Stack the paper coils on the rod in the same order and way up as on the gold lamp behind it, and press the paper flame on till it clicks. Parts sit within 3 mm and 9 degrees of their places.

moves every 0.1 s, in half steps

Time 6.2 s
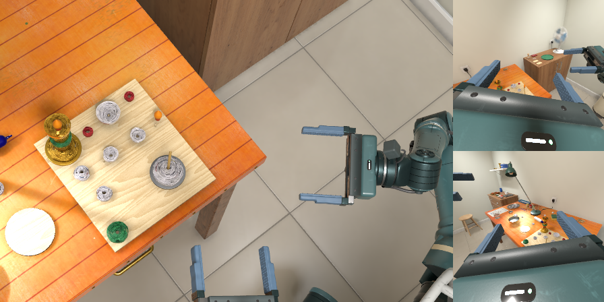C569 R573812361400507505504483598110e660863399 L539797318489507599595528509110e520856230

hold
B502500505
B508500516
B515500532
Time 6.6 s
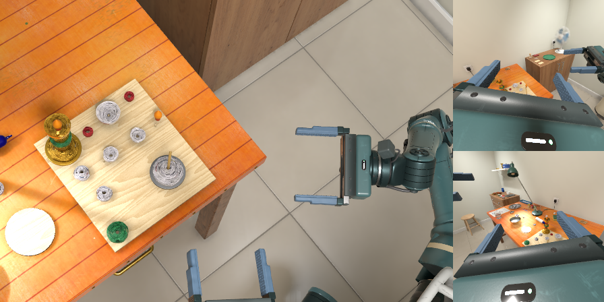C569 R569811360400507502501483599110e656863400 L536797316486507599595529512110e519856229

B522500546
B528500557
B531500565
B532501569
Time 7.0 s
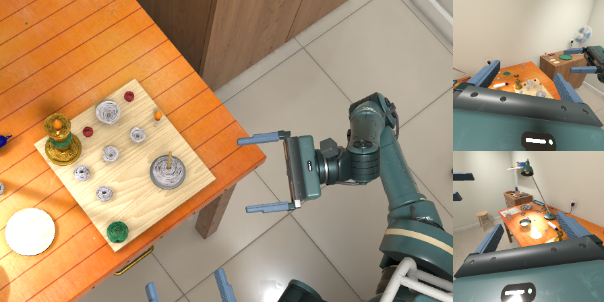C569 R543812353402507484483483597110e625863407 L518797303468507594591528529110e518856215

B532501568
B530500563
B525500553
B519500541
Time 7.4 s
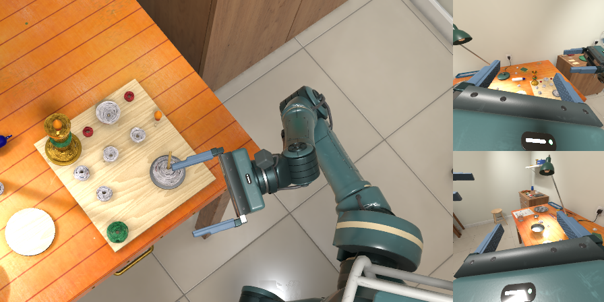C569 R518812340406507466466483592110e587863409 L503798287452507587585528545110e520856200

B513500527
B506500512
hold
hold
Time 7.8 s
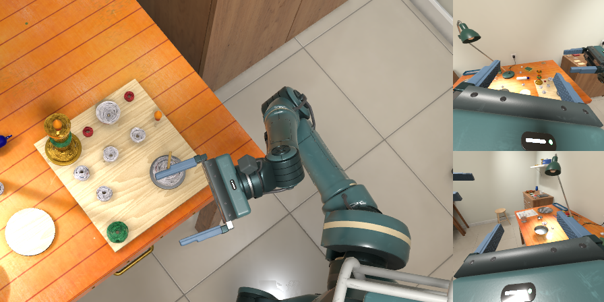C569 R514812337407507463462483591110e577863408 L501797284449507585583528548110e520856196

hold
hold
hold
R493522508498506495496
R483546518499510490489
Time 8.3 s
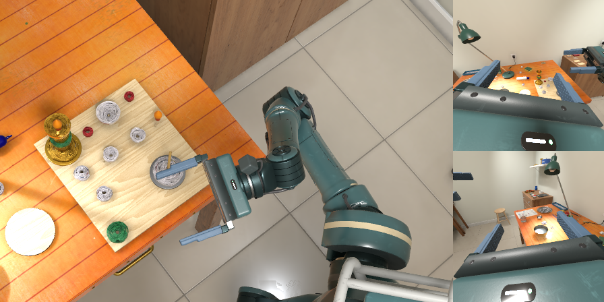C569 R514813338407508465464484592110e578863408 L501797284449507586583528548110e520856196

R473568529497516485500
R468584535497520480490
R465592536496522478500
R464596537496524478493
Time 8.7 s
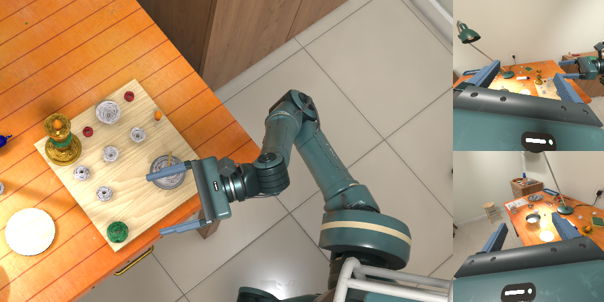C569 R507831345405520477475491596091e583869409 L501797284449507586583528548110e520856196

R464596537496524478500
R466594538496522478492
R466594538496522478500
R463596539495524477493
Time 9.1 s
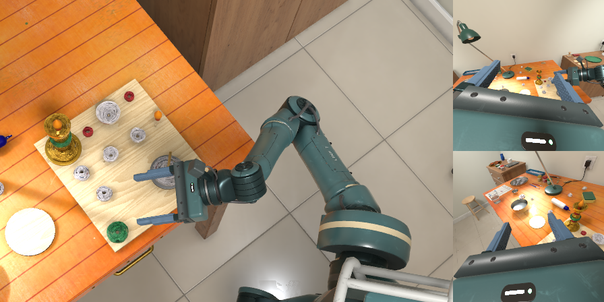C569 R499852353407536493491497600076e585875408 L501797284449507585583528548110e520856196

R464596537495524477500
R466596538496522478492
R466594538497522476500e492518489
R466594538497524476492
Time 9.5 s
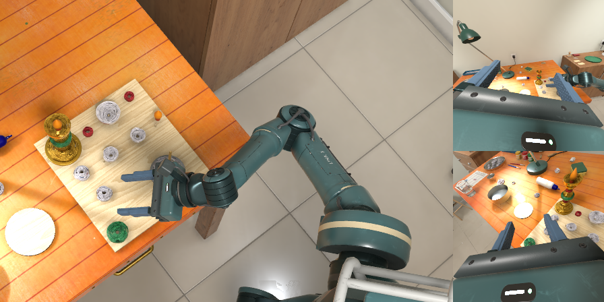C569 R491873362415552507509500600061e584881405 L501797284449507585583528548110e520856196

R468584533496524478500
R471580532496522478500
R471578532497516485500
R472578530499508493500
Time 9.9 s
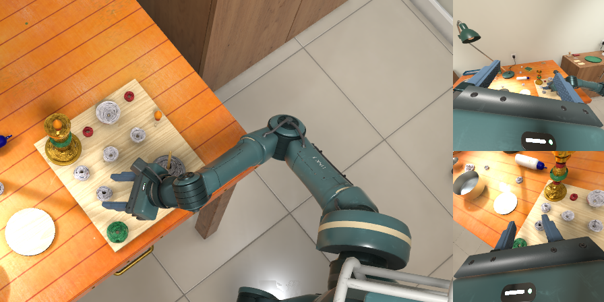C569 R485892369426565518524500597053e581885401 L501797284449507585583528548110e520856196

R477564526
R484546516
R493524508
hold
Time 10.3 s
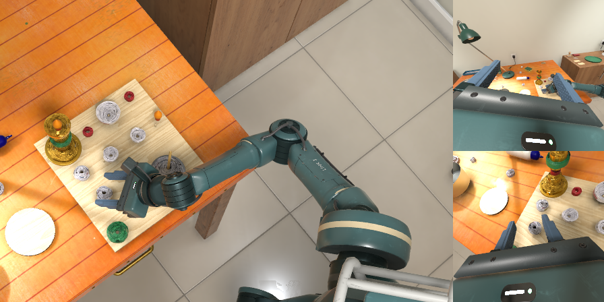C569 R481902373427565519525500597053e583888401 L501797284449507585583528548110e520856196

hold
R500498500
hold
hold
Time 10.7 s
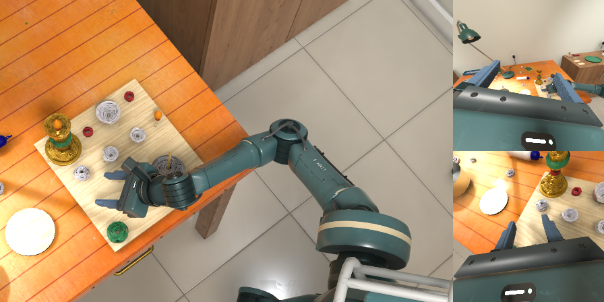C569 R481902373427565519525500597053e583888401 L501797284449507585583528548110e520856196

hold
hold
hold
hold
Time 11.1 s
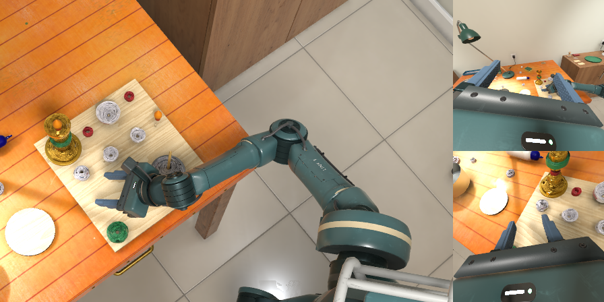C569 R481902374427565519525500597053e583888401 L501797284449507585583528548110e520856196

R514500483498494499500
R533502464499488497500
R560504460500480496500
R579504468500476496500
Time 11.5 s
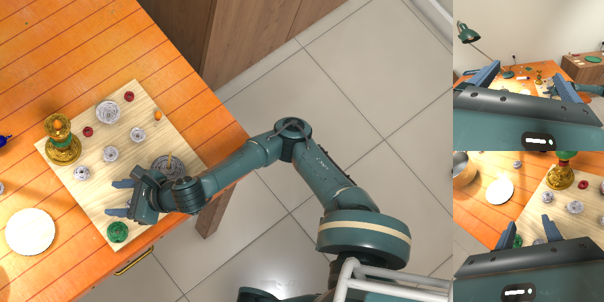C569 R488903367426567512517500599053e587888403 L501797284449507586583528548110e520856196

R574502485498480495500
R553502499498486495500
R528502504499492497500
hold
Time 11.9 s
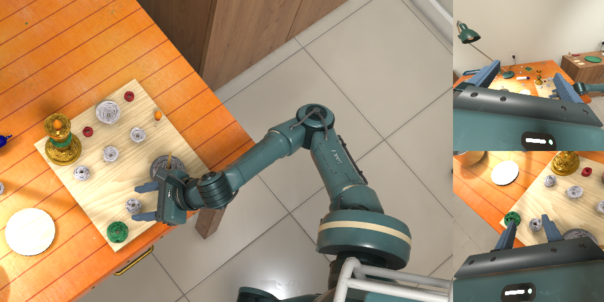C569 R500903366427569504505500600053e598883409 L501797284449507586583528548110e520856196

hold
hold
hold
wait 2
R492520507
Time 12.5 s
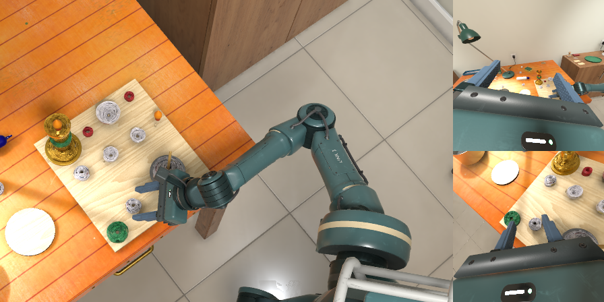C569 R500903366427569504505500600053e598883409 L501797284449507585583528548110e520856196

R484540512500500500497
R483548514
R487546511500500500492
R492538507
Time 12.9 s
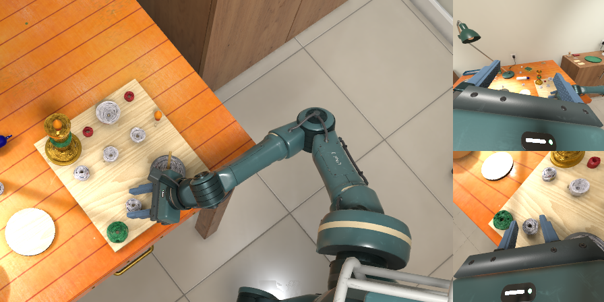C569 R496913369427569504505500600045e599886407 L501797284449507585583528548110e520856196

R496528503
R498514499
R500504500
hold
R502500501500500500488
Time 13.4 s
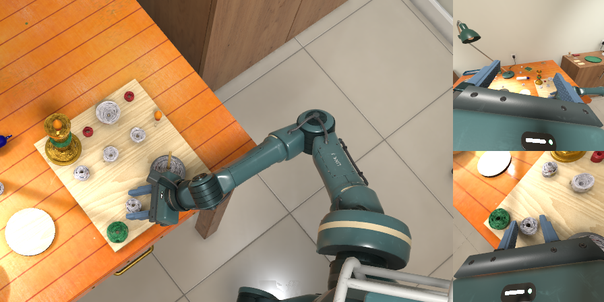C569 R496916369427569504505500600045e599887407 L501797284449507585583528548110e520856196

hold
R500500500
hold
hold
R500500500500500500496
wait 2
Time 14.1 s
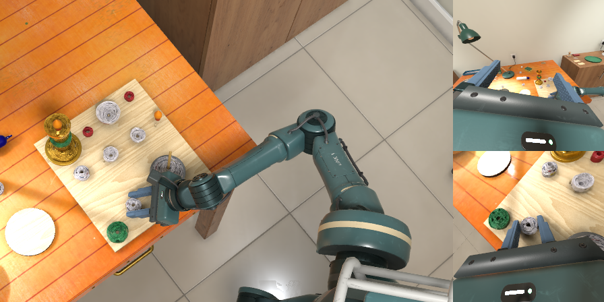C569 R496916369427569504505500600036e599887407 L501797284449507585583528548110e520856196

R500476500e494486506
R504448500e492476511
R521424500500504500500e495470513
R537410499500510500500e499466515
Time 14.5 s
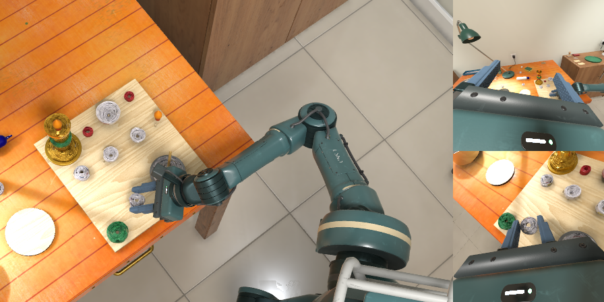C569 R499903369427568505508500600036e599883409 L501797284449507585583528548110e520856196

R546404500500512500500
R547406505500512500500
R545410527501514498500
R536420551501518498500
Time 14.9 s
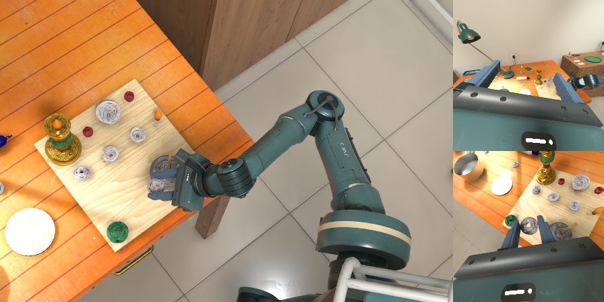C569 R509883373428569513518500598036e599874412 L501797284449507586583528548110e520856196

R517446578500518500500
R501472591500516500500
R493490580500512500500
R493498555502508501500
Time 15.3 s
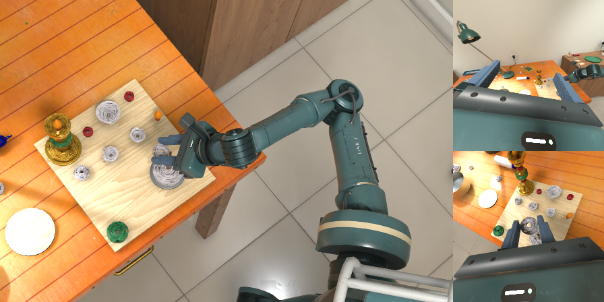C569 R510877390430569520528500596036e608866416 L501797284449507586583528548110e520856196

R495500529
R499500511500502500500
hold
hold
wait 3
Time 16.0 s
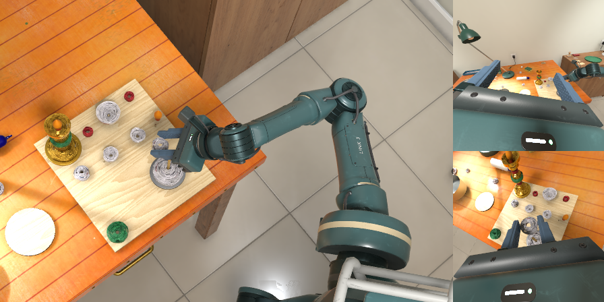C569 R510877392430569521530500595036e609865416 L501797284449507585583528548110e520856196

R512502495
R523506492
R524506493
R523508495
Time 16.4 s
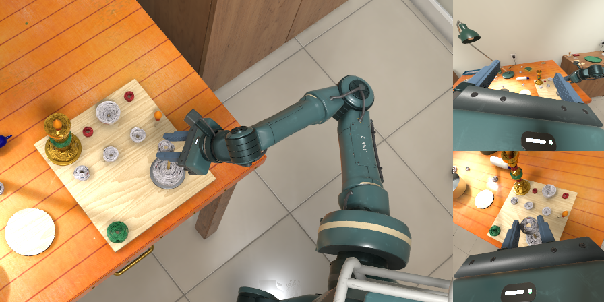C569 R513878391430568522530500595036e613862417 L501797284449507586583528548110e520856196

R516508495
R506508497
R501514498
R500518500
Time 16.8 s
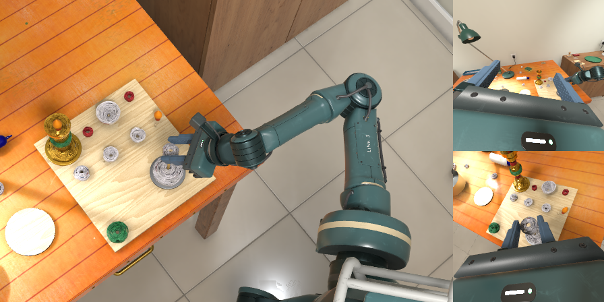C569 R515881390430569521530500596036e616859417 L501797284449507585583528548110e520856196

R502520501
R500522500
R500522500
R500526500
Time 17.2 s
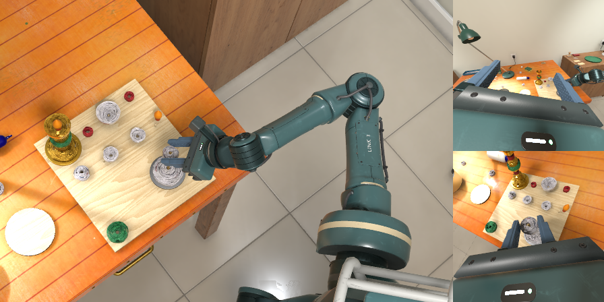C569 R515885390430568522530500595036e617859417 L501797284449507585583528548110e520856196

R500546500
R500566500
R501574498
R501568498
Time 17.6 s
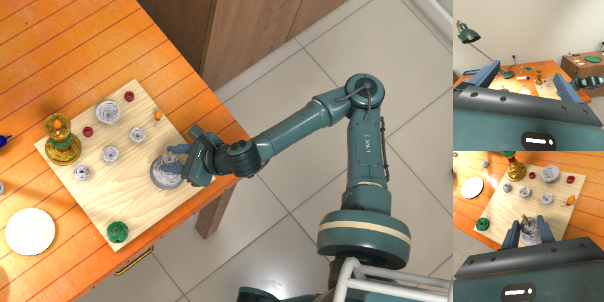C569 R515898391430568522530500595036e619860417 L501797284449507585583528548110e520856196

R499558497
R499546497
R501530498
R501516498
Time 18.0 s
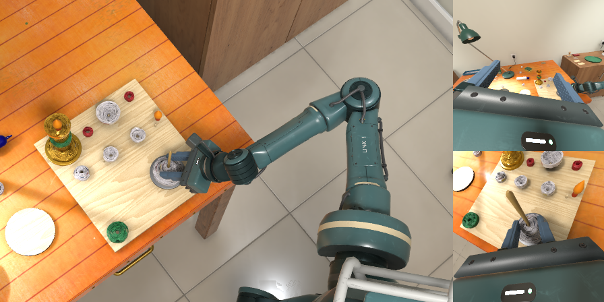C569 R515908391430568522530500595036e618864416 L501797284449507585583528548110e520856196

hold
hold
hold
R499506497498500499513
hold
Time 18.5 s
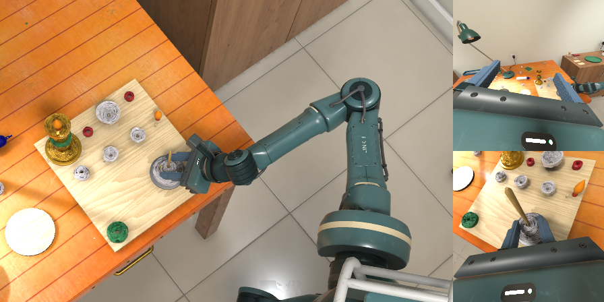C569 R515908390430568522530500596037e619864416 L501797284449507586583528548110e520856196

hold
hold
R504484500
R510462499
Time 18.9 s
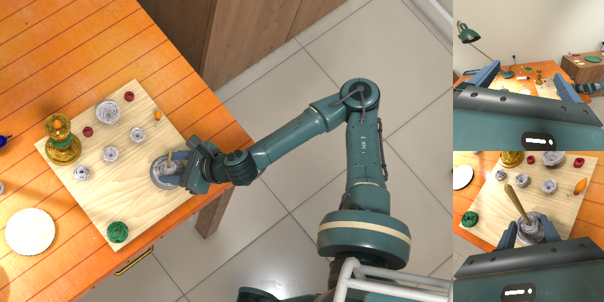C569 R516908390430568522530500596049e619863416 L501797284449507585583528548110e520856196

R501442498500496500500
R479430500500488500500
R452426504501480503496
R426434506500472504500
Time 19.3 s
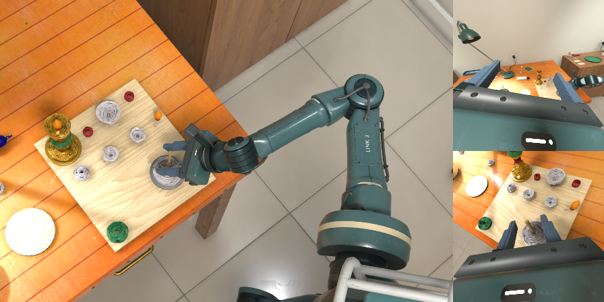C569 R511894390428568516522500598046e617861417 L501797284449507585583528548110e520856196

R414444515500468504496
R413452526500466504500
R429474543500466504500
R449504568502466505500
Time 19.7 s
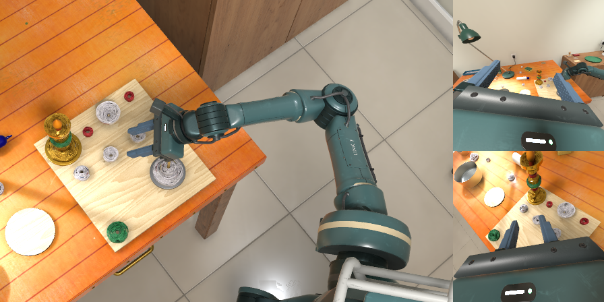C569 R494884396425566496496501600042e605870415 L501797284449507585583528548110e520856196

R475532584502472505500
R497548589500478504500
R508556591501482503500
R511558588501484503500
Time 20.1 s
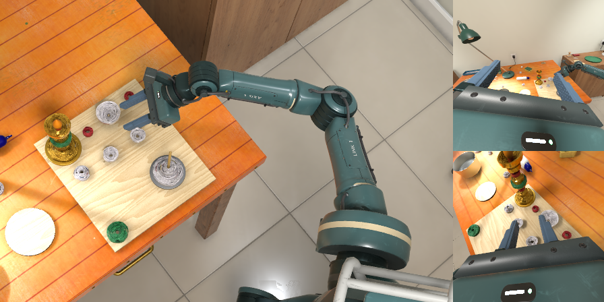C569 R491893415425564482478501598042e606872414 L501797284449507586583528548110e520856196

R511558585501484503500
R510558587504484502500
R509550575504486502500
R507538554502490501500
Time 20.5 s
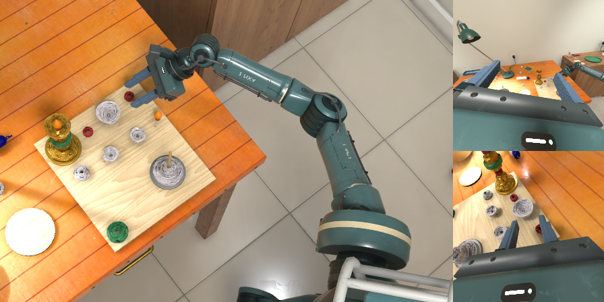C569 R494905433427563474467500594042e600877412 L501797284449507585583528548110e520856196

R504522534500494500500
R501510514
hold
hold
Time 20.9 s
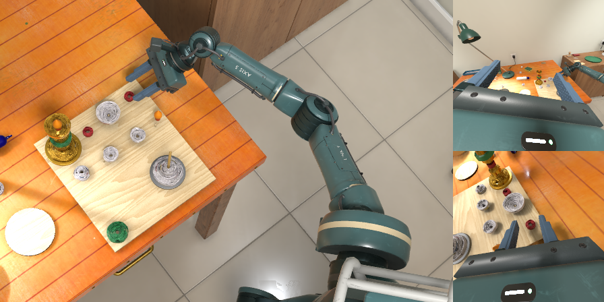C569 R494908437427562471464501593042e597878411 L501797284449507585583528548110e520856196

hold
hold
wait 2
R493510496
R485520494500500500496
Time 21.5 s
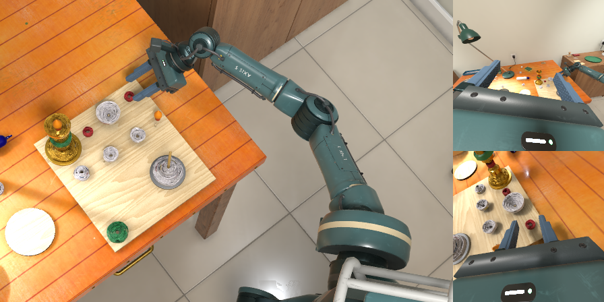C569 R494909437427563472464500593042e596878411 L501797284449507585583528548110e520856196

R485526494
R490524497502500501494
R495522497
R498520499
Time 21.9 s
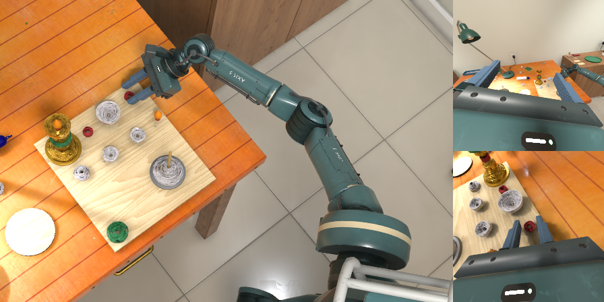C569 R491914436427563472464500593032e594880409 L501797284449507585583528548110e520856196

R500512500
hold
hold
R500500500500500500488
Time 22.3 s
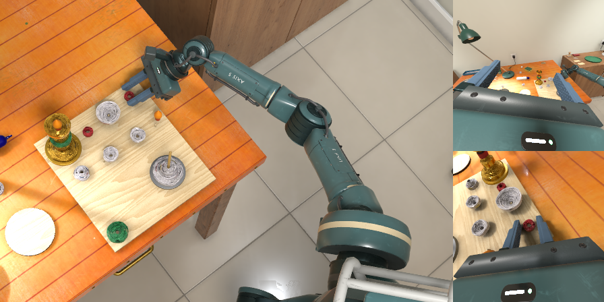C569 R491916436427563472464500593032e594881409 L501797284449507585583528548110e520856196

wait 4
R500500500500500500496
hold
hold
R499478497
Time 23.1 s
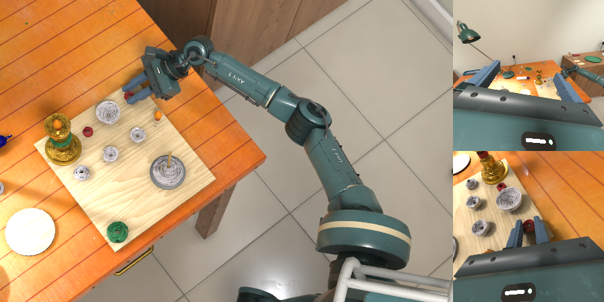C569 R491916436427563472464500593023e594881409 L501797284449507585583528548110e520856196

R500454496500502500500
R506442481500512500500
R510442460498522499500
R514442441498528499500
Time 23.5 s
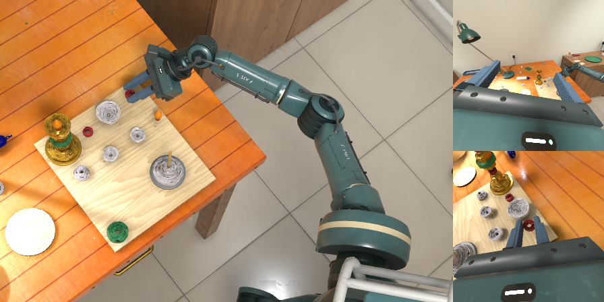C569 R492905432425563479473500596023e602876412 L501797284449507586583528548110e520856196

R515442431500532500500
R515442426500534500500
R517444427497534501500
R516448433497534501500
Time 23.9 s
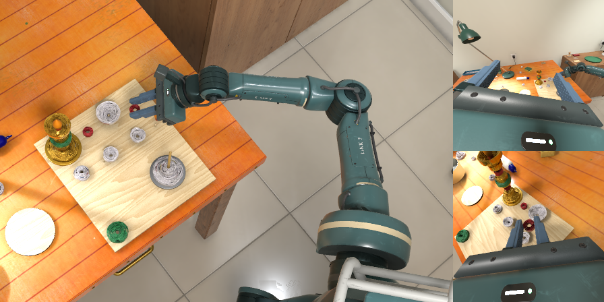C569 R496892417422563499498499600023e613865416 L501797284449507586583528548110e520856196

R518452437498536499500
R524458443498534499500
R531460446497530501500
R545464442499524502500
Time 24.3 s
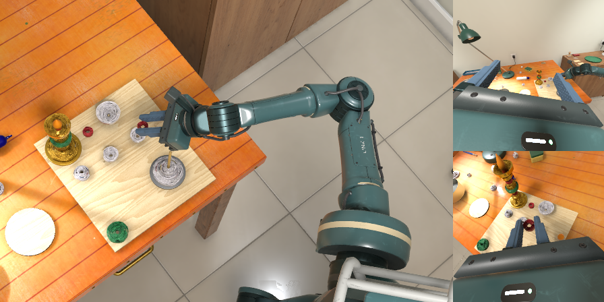C569 R501882404424563518523500597023e613864416 L501797284449507585583528548110e520856196

R554468438500518500500
R549478452498512499500
R535488469498508499500
R519496485
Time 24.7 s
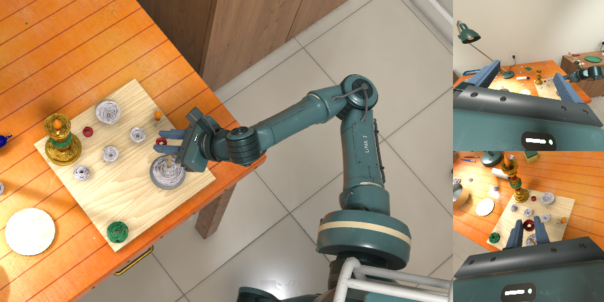C569 R511877393426562525533500594023e614861417 L501797284449507586583528548110e520856196

R507500495501502498500
hold
hold
hold
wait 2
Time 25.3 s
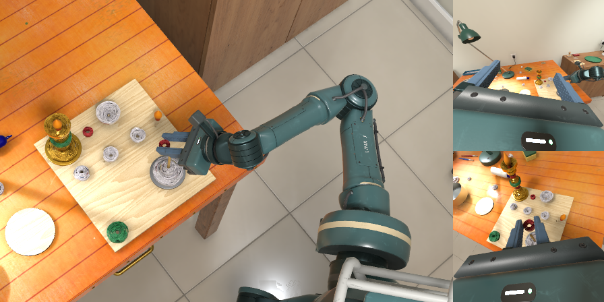C569 R512877392427563526534500594023e614861417 L501797284449507585583528548110e520856196

R506502497
R514506492
R516508491
R515508492498500499500
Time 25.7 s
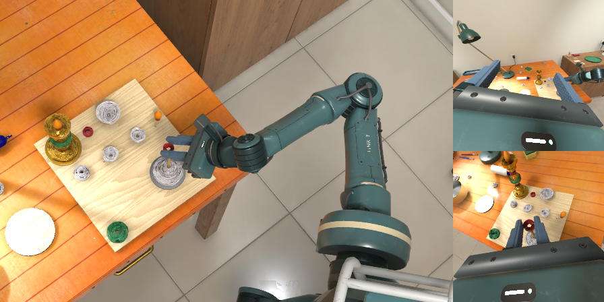C569 R515878391427563526534500594023e616859417 L501797284449507585583528548110e520856196

R511508497
R505508498
R503510499
R500512500
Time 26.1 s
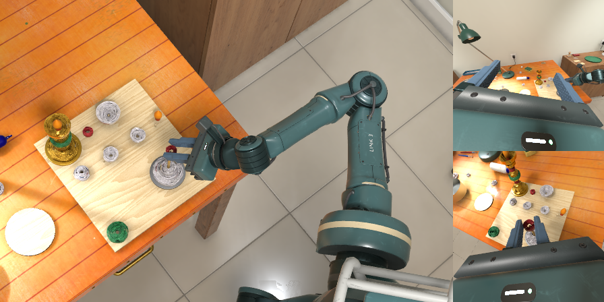C569 R516880391427563526534500594023e618857417 L501797284449507585583528548110e520856196

R500522500
R500536500
R500562500
R500586500
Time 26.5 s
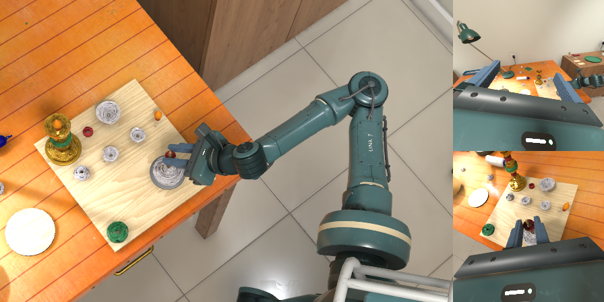C569 R516891391427563526534500594023e619857417 L501797284449507585583528548110e520856196

R500584500
R501568498
R500540500
R500520500
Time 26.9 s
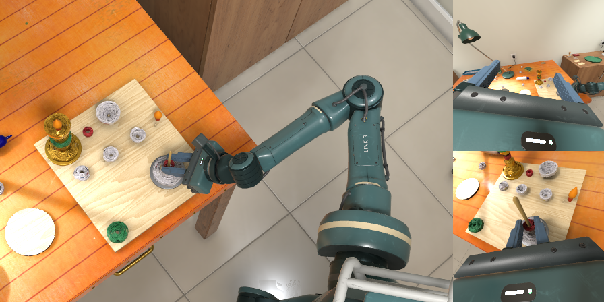C569 R516904391427563526533500594023e619861416 L501797284449507585583528548110e520856196

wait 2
R500502500
hold
R500502500500500500514
hold
